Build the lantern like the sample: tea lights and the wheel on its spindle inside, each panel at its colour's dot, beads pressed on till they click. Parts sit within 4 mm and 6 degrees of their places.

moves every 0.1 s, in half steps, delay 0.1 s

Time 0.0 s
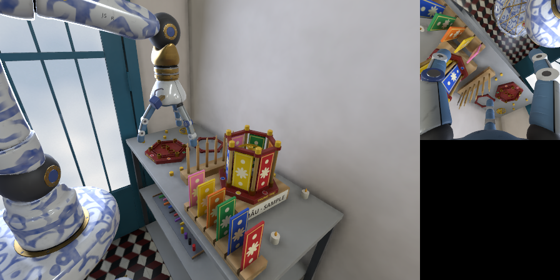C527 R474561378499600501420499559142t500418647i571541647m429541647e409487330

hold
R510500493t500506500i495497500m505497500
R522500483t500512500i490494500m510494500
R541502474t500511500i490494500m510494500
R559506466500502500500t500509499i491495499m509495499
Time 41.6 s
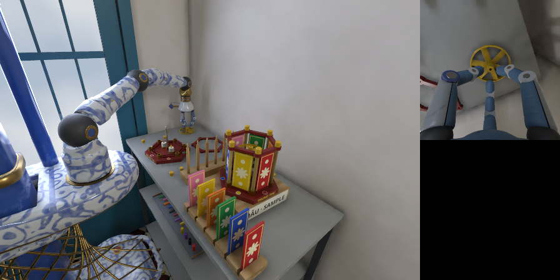C527 R463623543500600500545500589027t500479646i519511646m482510647e420544476

R500530503
R500532500
R500526500t500502500i498499500m503499500
R500514500t500508500i493496500m505498500
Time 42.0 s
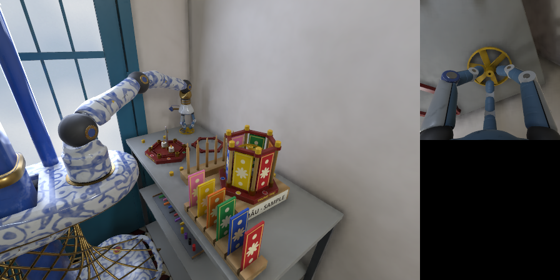C527 R463627543500600500545500589027t500479646i519511646m482510647e420547477

R500506500t500510500i491495500m505497500
Rt500504500i496497500m505497500
R500500500t500504500i496497500m505497500
Rt500503499i496497498m504497498
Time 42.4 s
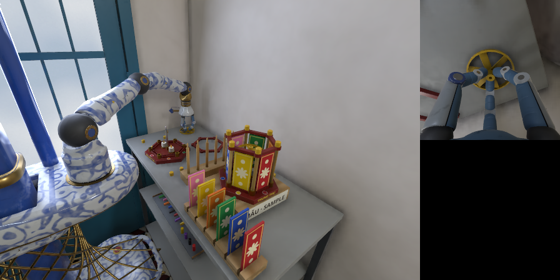C527 R463630543500600500545500589013t500487647i512507647m486508647e420548477

Rt500508496i489494494m509495494
R500496500t500512493i484491489m515491489
R499478496t500512493i484492490m516491490
R497456490t500511494
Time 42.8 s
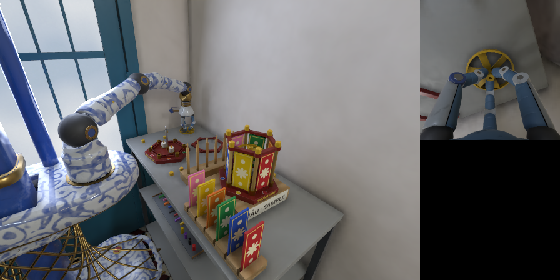C527 R463630543500600500545500589010t500488646i511506646m488507646e420548477

R490440467
R485432444m515491491e458406471
R480430427500502500500
R477436422
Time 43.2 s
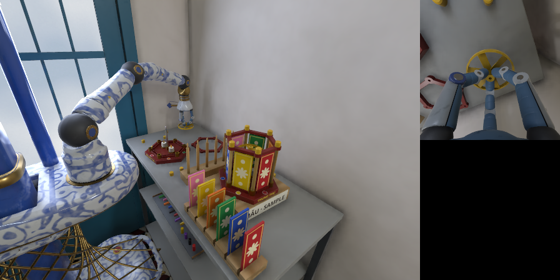C527 R462618537500600501545499589009t500489646i511506646m488507646e415533473

R477440420498502501500
R478440417
R479442416
R478442417
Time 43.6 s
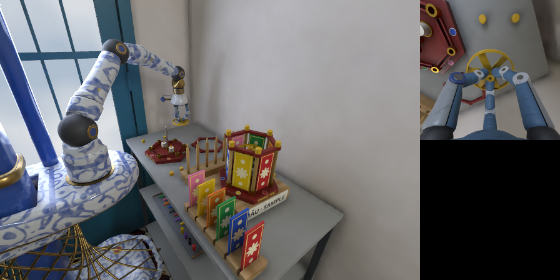C527 R457605519500600502546499589009t500489646i511506646m488507646e407513461

R479444416497502500500
R480448413
R478454411497502502500
R477462410
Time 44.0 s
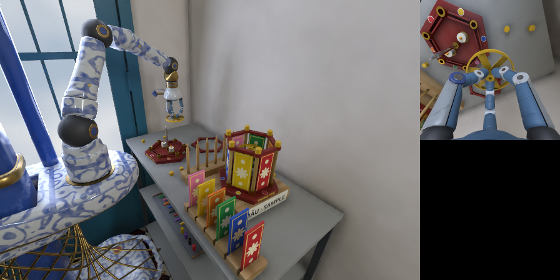C527 R453594503500600502547498588009t500489646i511506646m488507646e401498444

R479480408i485494492
R481496414
R486506438
R491512462
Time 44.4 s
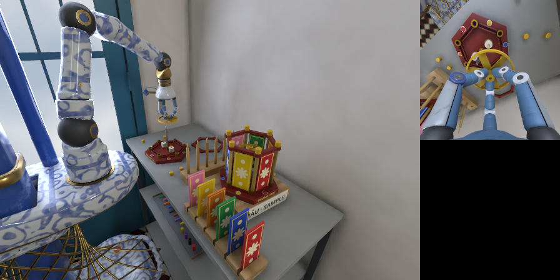C527 R448588483499600501547499588009t500489645i511506646m488507646e399490425

R496510481
hold
hold
hold
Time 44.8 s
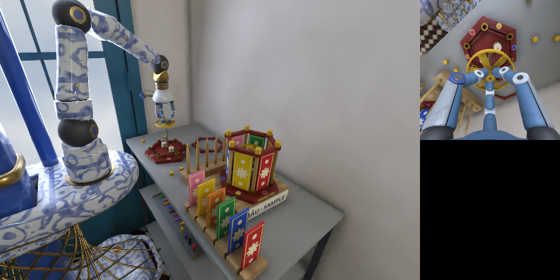C527 R446590475499600500547500588009t500489645i511506646m488507646e399489421

R500508500
R502520499
R502524499
R500520500e495504516
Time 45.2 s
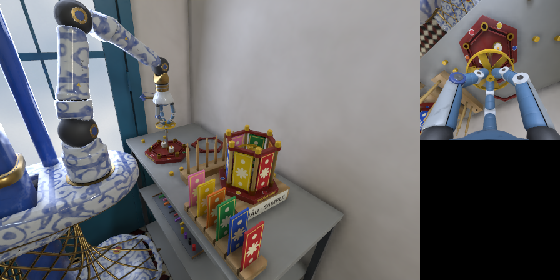C527 R446592475499600500548500588009t500489645i511506646m488507646e399489423

R500510500
hold
hold
R500510500
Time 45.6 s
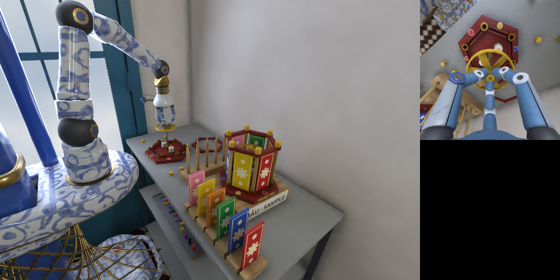C527 R446595475499600500548500588009t500489645i511506646m488507646e398490425

R500518500t500508496i488495494m512493493
R500514500t500503499i496498498m504497498
R500506500t500499500i501500500m499500500
R500502500t500499500i501501500m499501500
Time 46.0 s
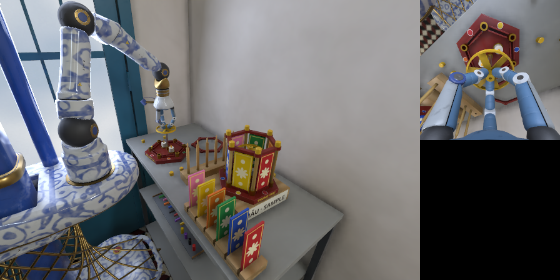C527 R446597475499600500548500588011t500488646i511506646m487507646e398490427

Rt500498500i501501500m499501500
Rt500498500i502501500m498501500
Rt500494500i505503500m496503500
Ri505503500m495503500
Rt500495500m495503500
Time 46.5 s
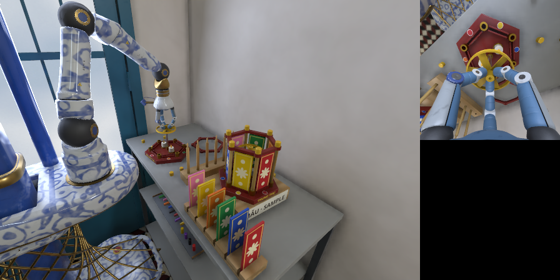C527 R446597475499600500548500588017t500484646i514508646m484509646e398490427

Rm498501500
R500496500
R502480499m501499500
R504462495t500501500
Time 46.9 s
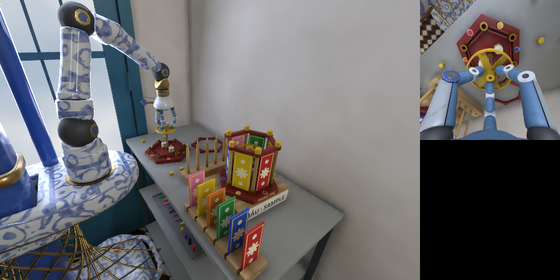C527 R446597475499600500548500588026t500480646i518510646m481511646e398490427

R516454475500502500500i497499499m502499499
R531454452500506500500t500505498i492495497m507496497
R542466433500508500500t500500501i499499500m501500500
R548478424500508500500t500504499i495497498m505497498
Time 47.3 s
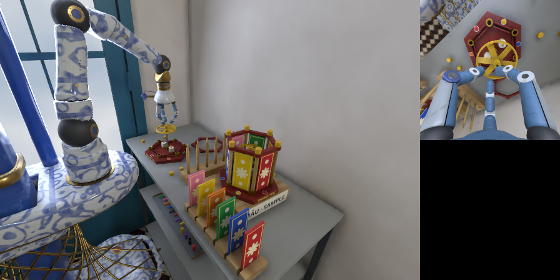C527 R450588470499600501549500587021t500481646i515509645m483510645e399488418

R552486419499508498500t500498501i504503502m498501502
R553492418497508500500
R552494419498510501500t500497501
R552496419499510498500
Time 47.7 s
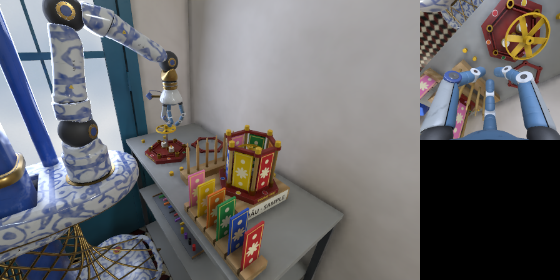C527 R461584452499600501555500584021t500481646i515509646m484509646e401487410

R549498416499508498500i501500500
R548500417499508498500
R547504422499508498500
R540508430498508501500
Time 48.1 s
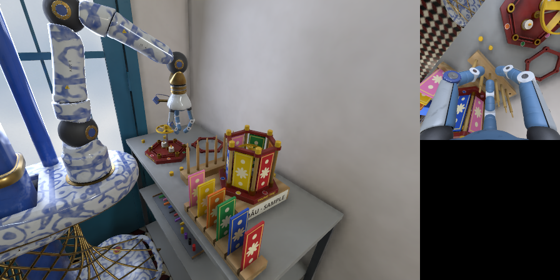C527 R472584434500600501560499580023t500480646i517510647m483510646e403487408

R529508446498506501500
R518506464499504498500e509504516
R508504481
hold
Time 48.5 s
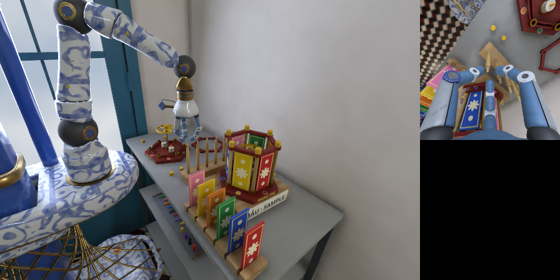C527 R479585422499600501564500577024t500480646i517510647m483510646e406488413

R500500500
hold
R500502500
R501518502
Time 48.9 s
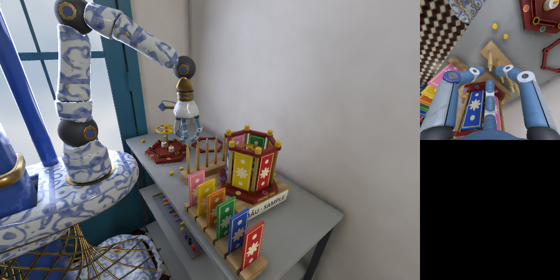C527 R479586421500600501564499577024t500480646i517510647m483510646e406488413

R501536502
R500552500
R500560500
R500550500
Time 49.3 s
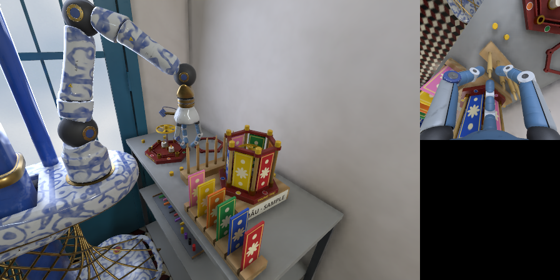C527 R480593421500600501564500577024t500480646i517510647m483510646e409489418

R500534500t500502500i498499500m502499500
R500518500t500505500i496498500m504498500
Ri496498500
R500500500t500505500i496497500m504497500
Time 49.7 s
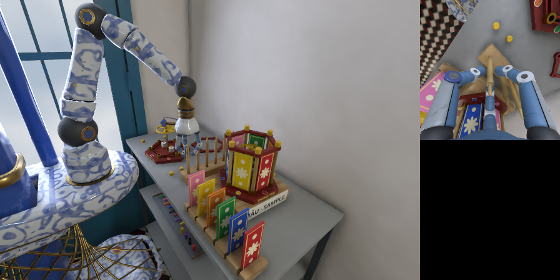C527 R480601421500600500564500577022t500481646i516509647m484509647e413491422

R500500500t500505500i496497500m504497500
Rt500505500i495497500m504497500
Rt500503498i495497497m505497497
R500496500t500508495i488493492m512493492
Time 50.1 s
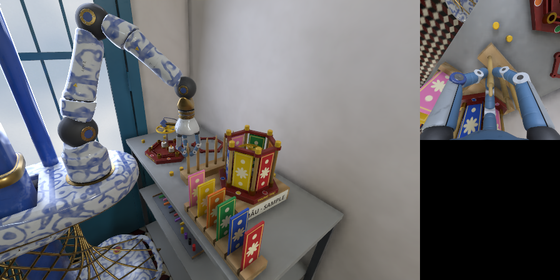C527 R480602421500600501564499577010t500488647i512506647m489506647e413491422

R500480500t500514492i481490487m519490487
R500462500t500515492
R499450498t500514492i482490488m518490488
R495446504
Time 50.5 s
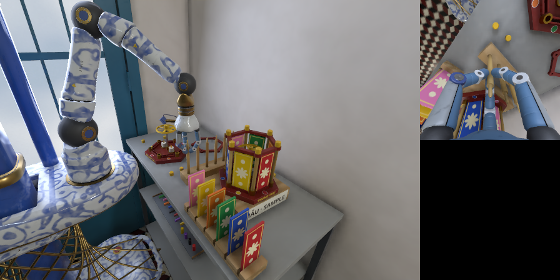C527 R480597421500600501564499577006t500490645i510505646m490505645e411490420

R473454520
R449466538t500513493
R430482553
R423494560
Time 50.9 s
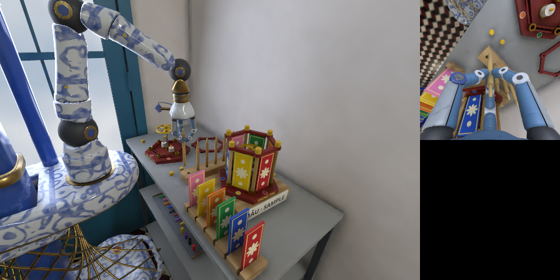C527 R473587426500600501564499577006t500490645i510505646m490505645e403487408

R419498566
R419500566500498500500
R420502567
R420502570
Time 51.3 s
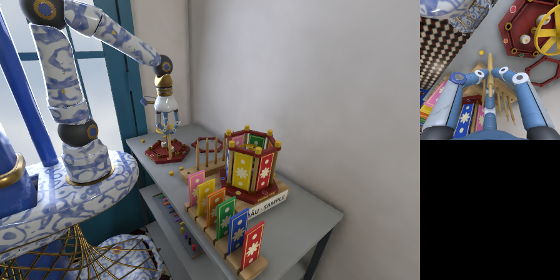C527 R458587438501600500564499577006t500490645i510505646m490505645e399486394

R422502573
R428502577
R432502583
R439504588
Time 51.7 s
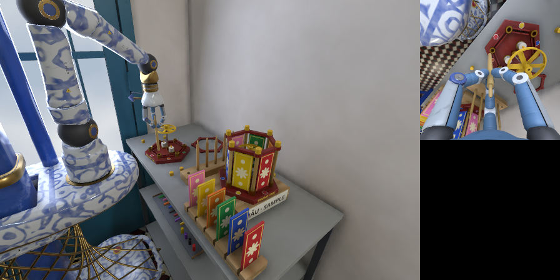C527 R441587453501600500563500577006t500490645i510505646m490505645e398486396

R452506593
R470506597502498503500
R493510598
R510514590e492518596
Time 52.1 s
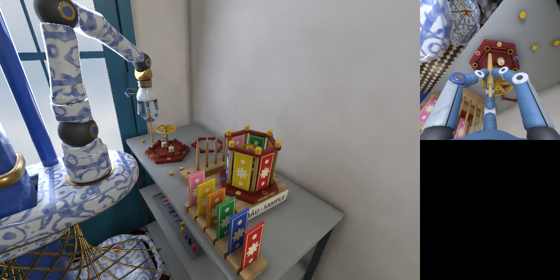C527 R428588475500600500563500578006t500490645i510505646m490505645e397487411

R519514568
R520510543
R514506519
hold
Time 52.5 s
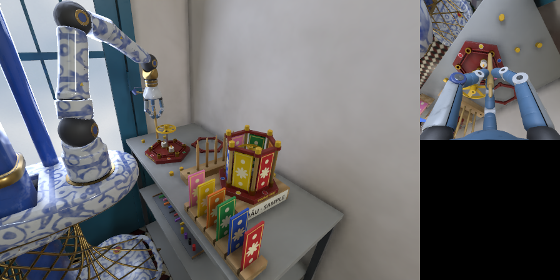C527 R431590490500600500563500578006t500490645i510505646m490505645e396490427

hold
hold
hold
hold
R503510500
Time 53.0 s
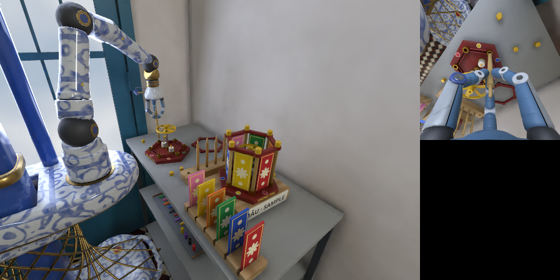C527 R432591491500600501563500578006t500490645i510505646m490505645e396490428

R503522500
R500524500
R500520500
R500512500
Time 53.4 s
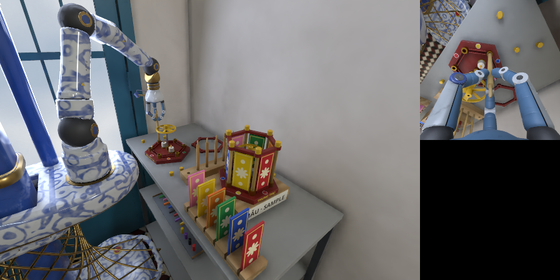C527 R432594491500600500563500578006t500490645i510505646m490505645e396491430

hold
hold
hold
R499510498
R498518497t500510495i486492492m513492492
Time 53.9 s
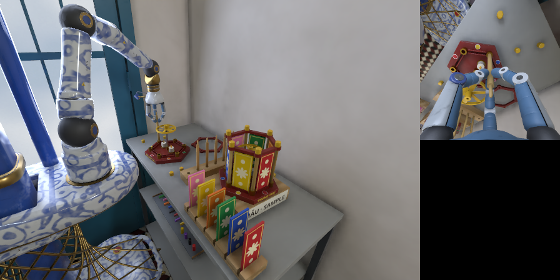C527 R432596491500600501563500578006t500490645i510505646m490505645e396491431

R499512498t500503498i495497497m505497497
R500504500t500499500i501500500m499500500
Rt500499500i501501500m499501500
Rt500499500i501501500m499501500
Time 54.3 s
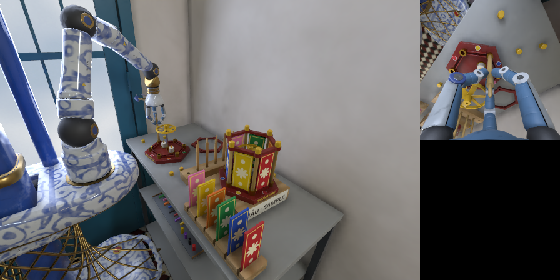C527 R432599491500600501563500578010t500488646i512506646m489506646e396492432

Rt500498500i502501500m498501500
Rt500495500i504503500m496503500
Rt500494500i505503500m495503500
hold
Rt500497501m498501501
